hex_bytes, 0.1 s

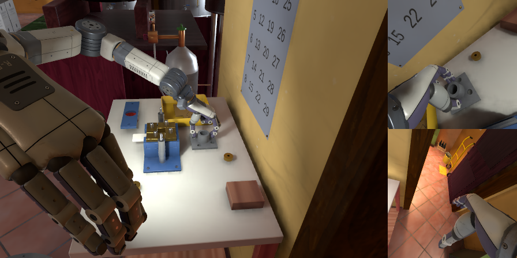R -102 200 178, 0 100 0, 92 0 -38, 96, tips 15 -12 123, 21 106 124, 4 106 125, -13 107 122, -28 104 102. L 51 561 804, 0 100 0, -99 0 -12, 50, tips 15 -14 124, 23 -79 126, 7 -79 126, -10 -40 66, -21 -39 59. Base. Camera 598, 2 56 83, 100 -3 0

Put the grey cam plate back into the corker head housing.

8008008008008008000008008008008008008008008008008008008008008008007FD7FD803800800800B708007D5800800833800800833800800800800800800800800800800
